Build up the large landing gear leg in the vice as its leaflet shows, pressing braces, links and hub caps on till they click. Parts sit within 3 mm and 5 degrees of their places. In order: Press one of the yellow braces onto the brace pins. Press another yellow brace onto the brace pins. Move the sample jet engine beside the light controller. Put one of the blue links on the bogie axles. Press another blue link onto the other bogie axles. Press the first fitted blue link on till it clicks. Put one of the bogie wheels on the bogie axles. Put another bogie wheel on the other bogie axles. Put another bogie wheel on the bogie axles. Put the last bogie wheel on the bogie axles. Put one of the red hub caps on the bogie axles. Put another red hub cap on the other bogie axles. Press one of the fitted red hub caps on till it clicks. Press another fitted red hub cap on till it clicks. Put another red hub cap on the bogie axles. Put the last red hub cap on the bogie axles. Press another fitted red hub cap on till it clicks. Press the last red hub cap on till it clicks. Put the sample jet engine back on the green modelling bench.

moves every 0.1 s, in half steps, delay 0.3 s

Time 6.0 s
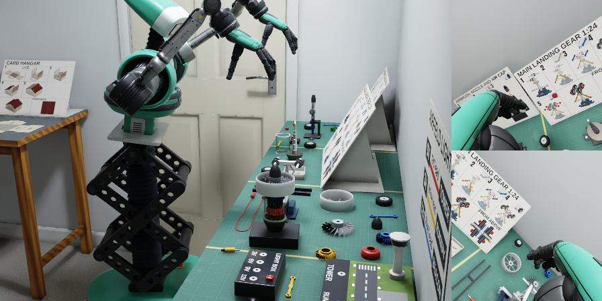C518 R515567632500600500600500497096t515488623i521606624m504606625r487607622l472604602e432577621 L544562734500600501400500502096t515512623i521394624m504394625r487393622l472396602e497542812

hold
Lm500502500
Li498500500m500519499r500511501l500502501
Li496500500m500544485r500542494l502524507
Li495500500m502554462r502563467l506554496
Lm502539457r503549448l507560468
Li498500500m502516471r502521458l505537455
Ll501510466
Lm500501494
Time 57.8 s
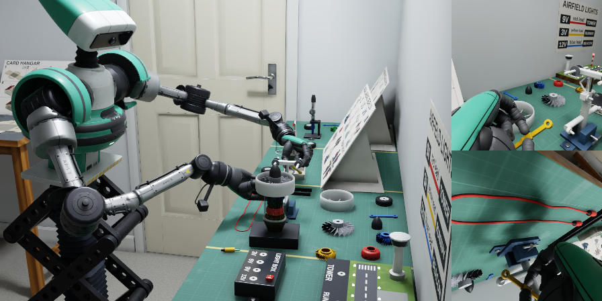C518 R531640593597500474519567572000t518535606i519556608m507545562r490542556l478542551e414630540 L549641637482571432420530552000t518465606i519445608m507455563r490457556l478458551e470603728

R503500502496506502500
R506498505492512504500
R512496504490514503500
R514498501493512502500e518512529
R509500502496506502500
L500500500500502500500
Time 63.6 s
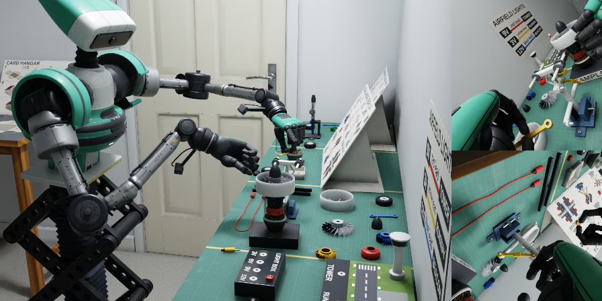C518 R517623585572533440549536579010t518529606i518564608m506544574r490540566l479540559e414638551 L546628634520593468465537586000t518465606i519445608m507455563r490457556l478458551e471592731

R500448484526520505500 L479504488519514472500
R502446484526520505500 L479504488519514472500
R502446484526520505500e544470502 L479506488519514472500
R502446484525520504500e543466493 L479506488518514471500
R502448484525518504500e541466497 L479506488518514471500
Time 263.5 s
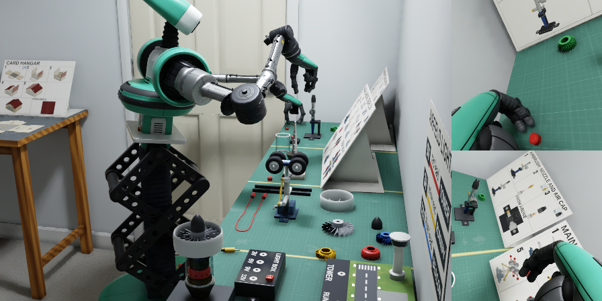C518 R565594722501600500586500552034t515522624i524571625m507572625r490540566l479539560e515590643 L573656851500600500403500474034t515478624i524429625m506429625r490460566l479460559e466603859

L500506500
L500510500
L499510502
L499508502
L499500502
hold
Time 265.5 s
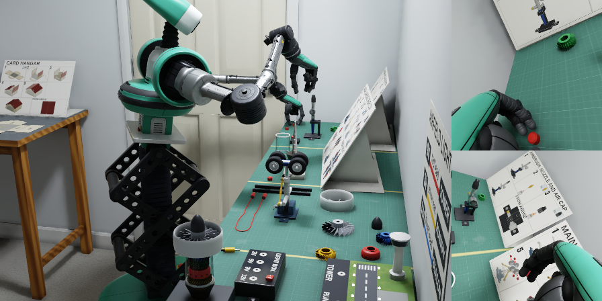C518 R565594722501600500586500552034t515522624i524571625m507572625r490540566l479539560e515590643 L573657851500600500403500474021t515471624i524435625m506435625r490460566l479460559e466604858

Lt500495500i500505500m500505500
Lt500501500i499500500m500505500
Lt500498499i499502499m500501499
Lt501492498i499504499m500501499r500500499
Lt501491498r500500497l500500498
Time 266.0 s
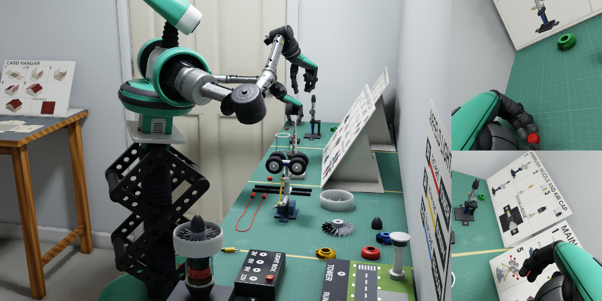C518 R565594722501600500586500552034t515522624i524571625m507572625r490540566l479539560e515590643 L573657851500600500403500474010t515466625i524441626m506443626r490460566l479460559e466604858

hold
Li499505498m500502499r500500497l500500497
Lr500500497
hold
Lr499499498l500499498
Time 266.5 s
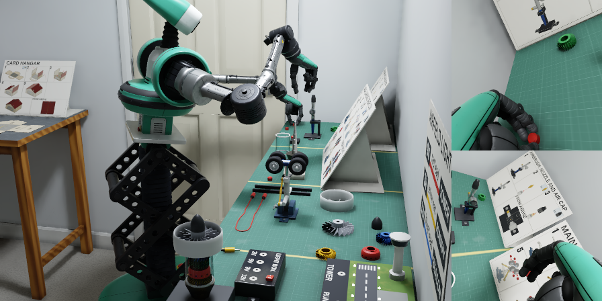C518 R565594722501600500586500552034t515522624i524571625m507572625r490540566l479539560e515590643 L573657851500600500403500474008t515465625i524441626m507443625r491460564l479460557e466604858

hold
R500502500 L499482502m499503499r500499498
R500510500 L499440502
R500516500 L491404495t501492498r500499499l500500499
R498518499 L474398482500504500500i499506499m500502499
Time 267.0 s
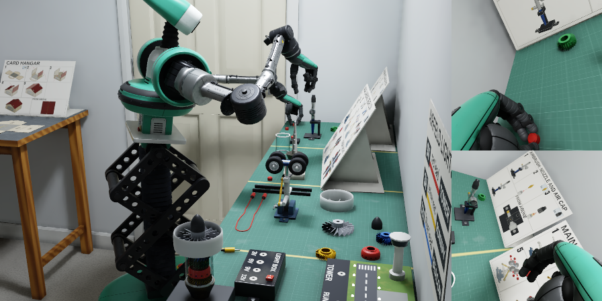C518 R565594722501600500586500552034t515522624i524571625m507572625r490540566l479539560e515590643 L573657851500600500403500474008t515465625i524441626m507444625r490459560l478459554e466604858

R500518497 L454408471500508500500r500499499
R501518498 L437420461500512500500i499506498l501500499
R502518501 L425430456499514502500e449468529
R500518500 L422434454499514502500
R500518500 L423434452499514502500
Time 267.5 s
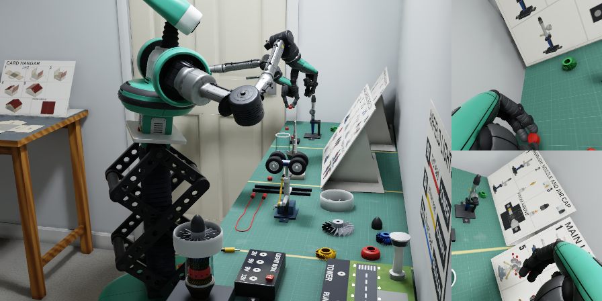C518 R565599722501600500586500552034t515522624i524571625m507572625r490540566l479539560e513591641 L566634847501600500403501478007t515465625i524441626m506444625r490458558l478459553e462598863

R500518500 L423434452499514502500
R500520500 L422434454500516503500
R500520500 L422434454500516503500
R501516498 L434444461499512502500
R500508500500498500500 L465470477499506502500
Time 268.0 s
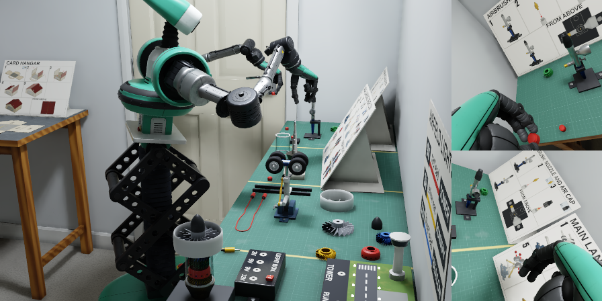C518 R565604722501600500586500552034t515522624i524571625m507572625r490540566l479539560e511592640 L546616835501600500400501490007t514465625i524441626m506444625r490458558l479459553e448590869

hold
hold
L500500500
hold
hold
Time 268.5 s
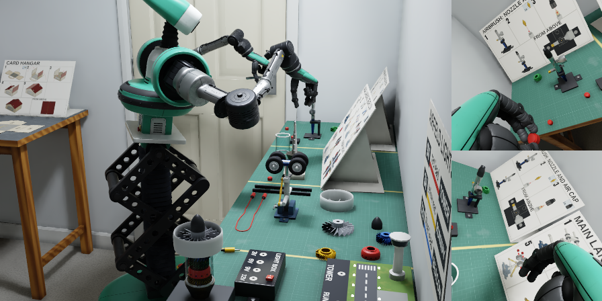C518 R565607722501600500585500552034t515522624i524571625m507572625r490540566l479539560e510593639 L535607828501600500400501497007t514465625i524441626m506444625r490458558l479459553e442586871

hold
L500498500
hold
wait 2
B500500504
B500500514
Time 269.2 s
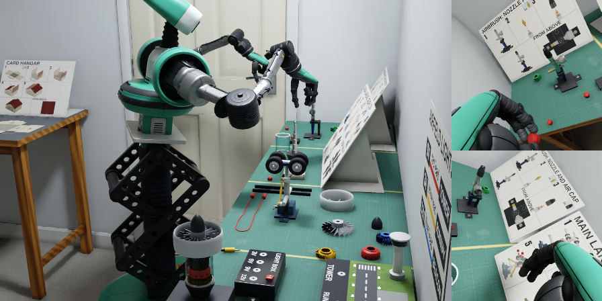C518 R566607722501600500585500552034t515522624i524571625m507572625r490540566l479539560e510593639 L535607828500600500400500497007t514465625i524441626m506444625r490458558l479459553e442586871

B500500526
L499500502 B499499536
B499499546
B500499556
B500499564
R502500501 B499499571
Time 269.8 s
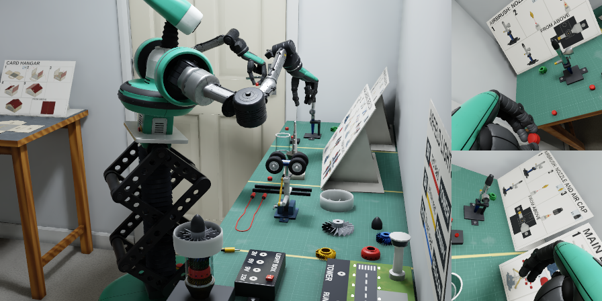C518 R567607731501600500581500558034t515522624i524571625m507572625r490540566l479539560e517593644 L529607835500600500400500490007t514465625i524441626m506444625r490458558l479459553e433586871

B499499575
B499499578
B499499579
B499499578
Lt502491497r499500499 B499499575
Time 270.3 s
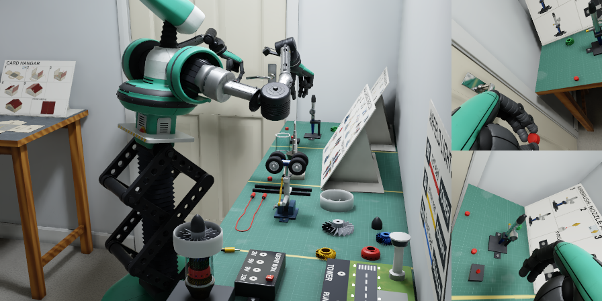C518 R565607763501600500565500576034t515522624i524571625m507572625r490540566l479539560e538593667 L504607854500600500406500466007t514465625i524441626m506444625r490458558l479459553e402586866

B499499571
B500499565
B500499557
B499499548
B499500538
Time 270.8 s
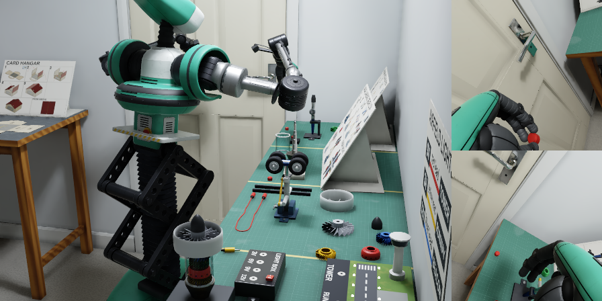C518 R554607798501600500541500591034t515522624i524571625m507572625r490540566l479539560e555593698 L469607868500600500419501441007t514465624i524441626m506444625r490458558l479459552e368586851

B500500527
B500500515
hold
hold
hold
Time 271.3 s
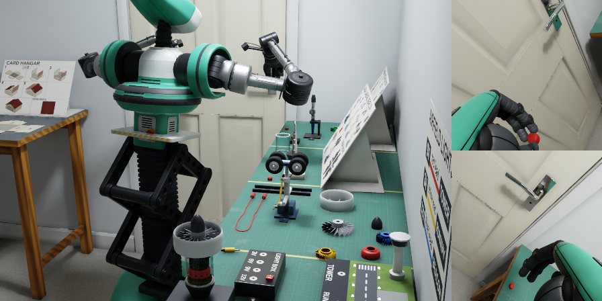C518 R543606816501600500525500597034t515522624i524571625m507572625r490540566l479539560e561593718 L447607872500600501430501429007t515465624i524441626m506444625r490458557l479459552e351586838

hold
hold
R524532511500504500500
R549564526500508500500
R561580530500510500500
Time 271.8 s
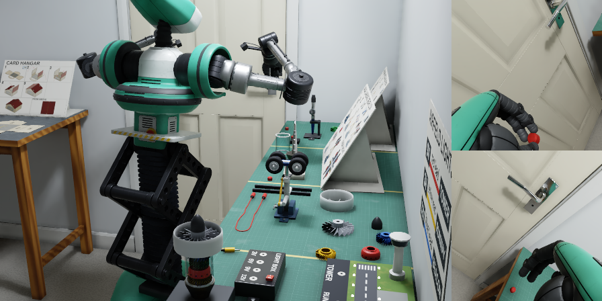C518 R542606817501600500524500597034t515522624i524571625m507572625r490540566l479539560e561593719 L446607872500600501431501428007t515465624i524441626m506444625r490458557l479459552e350586837

R559578531501510498500
R558578530501510498500
R558578530501510498500 Lt502492498i498507498
R559578529501508498500
R555572528501508498500
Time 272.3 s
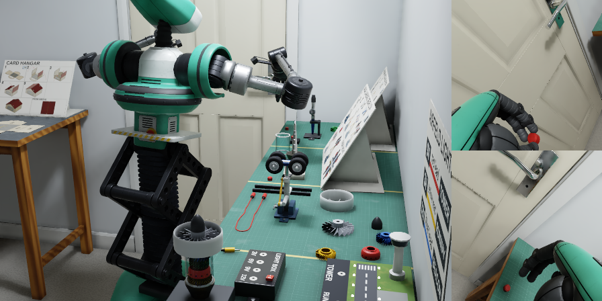C518 R555624824500600500531500595034t515522624i524571625m507572625r490540566l479539560e560597719 L446607872500600501430501428007t515465624i524441626m506444625r490458557l479459552e350586837

R535546517
R512516507
hold
hold
hold
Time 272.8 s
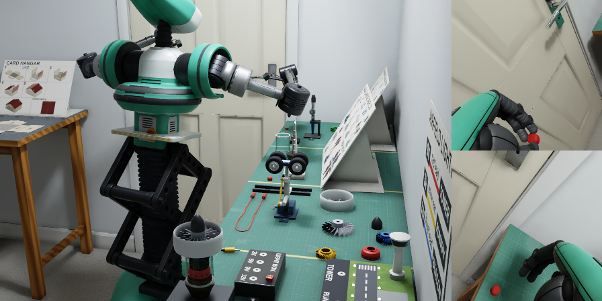C518 R568640830501600500537500593034t515522624i524571625m507572625r490540566l479539560e558604723 L447607872500600500430500428008t515465625i524441626m506444625r490458557l479459552e350586837

hold
R502500501
hold
hold
hold
R491528505
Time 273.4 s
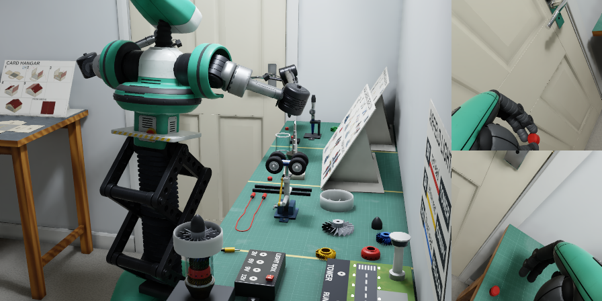C518 R568640830501600500537500593034t515522624i524571625m507572625r490540566l479539560e558604723 L446607872500600500430500428008t515465625i524441626m506444625r490458557l479459552e350586837

R483556509
R485560506
R493544502
R498532499
R501524498
R501514498
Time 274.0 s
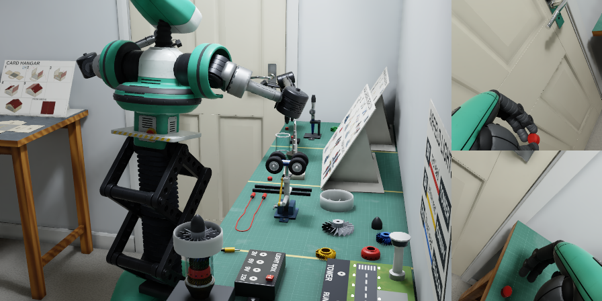C518 R565649832501600500537500593034t515522624i524571625m507572625r490540566l479539560e556607724 L446607872500600500430500428008t515465625i524441626m506444625r490458557l479459552e350586837

hold
hold
hold
R497500500
R496504502
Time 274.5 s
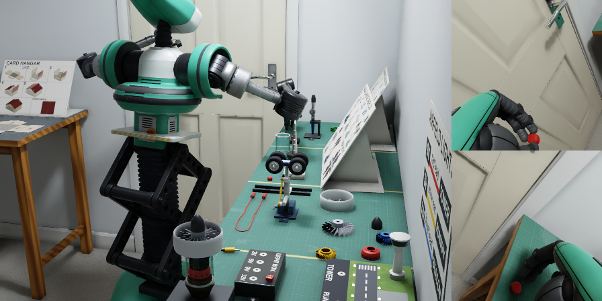C518 R565655832501600500537500593034t515522624i524571625m507572625r490540566l479539560e556609723 L446607872500600500430501428008t515465625i524441626m506444625r490458557l479459552e350586837

R496508502
R500508500
R500508500
R500510500
R500500500
Ri500501500
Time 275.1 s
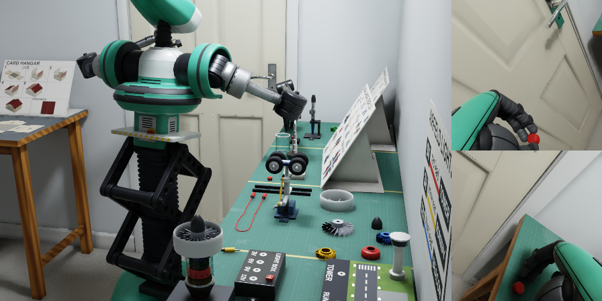C518 R565656832501600500537500593034t515522624i524571625m507572625r490540566l479539560e555610724 L446607872500600500430501428008t515465625i524441626m506444625r490458557l479459552e350586837

Lm500501500
hold
hold
hold
R499498502
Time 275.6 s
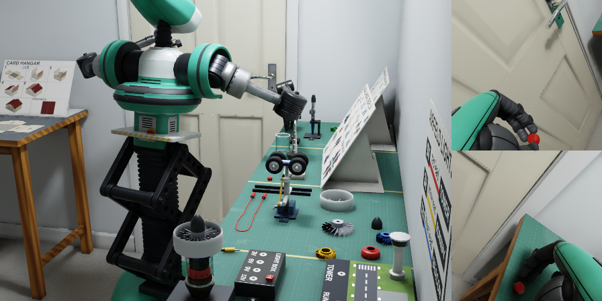C518 R565656832501600500537500593035t515522624i524571625m507572625r490540566l479539560e555610724 L446607872500600500430500428008t515465625i524441626m506444625r490458557l479459552e350586837

Rt500503500i500498500m500497500
Rt500505500i500495500m500495500
Rt500505500m500495500
Rt500505500i500495500m500495500
Rt500504500i500495500m500495500
Rt500504500i500495500m500495500
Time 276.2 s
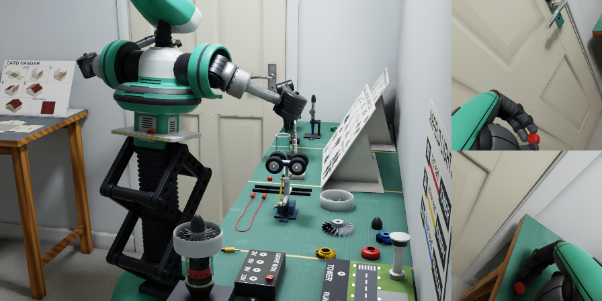C518 R565656832501600500537500593030t515525624i524569625m507569625r490540566l479539560e555610724 L446607872500600500430500428008t515465625i524441626m506444625r490458557l479459552e350586837

Rt500504500i500495500m500495500
Rt500504500i500495500m500495500
Rt499504500i500495500m500495500
Rt499500500i500499500m500495500
Rm500495500
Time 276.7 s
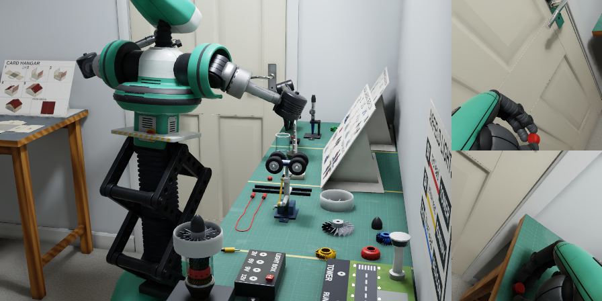C518 R565656832501600500537500593015t516531624i524561625m507561625r490540566l479539560e555610724 L446607872500600500430501428008t515465625i524441626m506444625r490458557l479459552e350586837

Rm500495500
Rt501505499i500496499m500499499r500500499
Rt501509498i499495499m499499498r500500497l500500498
Rt501507498l501500497
Rt501505499r500500497
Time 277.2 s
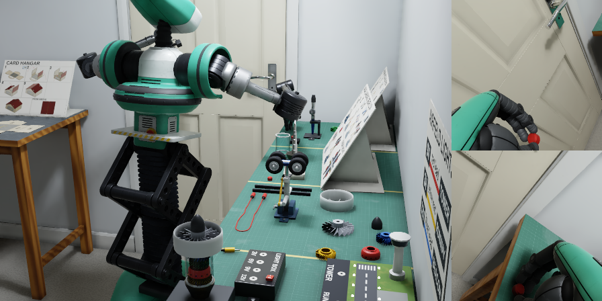C518 R565656832501600500537500593010t514532625i524559626m507553626r490540566l479539560e555610724 L446607872500600501430501428008t515465625i524441626m506444625r490458557l479459552e350586837

Rr500500497l501501498
Rr500501498l500501498
Rr500501498
Lt501492498m500502499
hold
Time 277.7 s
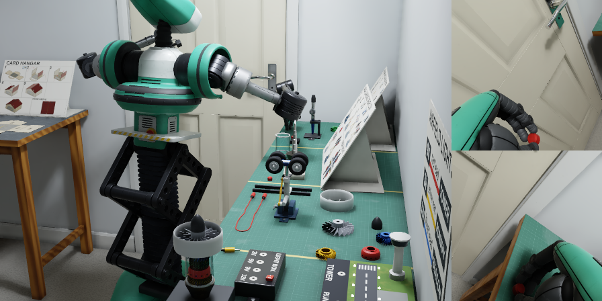C518 R565656832501600500537500593007t514534624i524559626m506553624r490540562l479539557e555610724 L446607872500600501430501428008t515465625i524441626m506444625r490458557l479459552e350586837

R500500497
hold
hold
hold
R500456500 L500492500
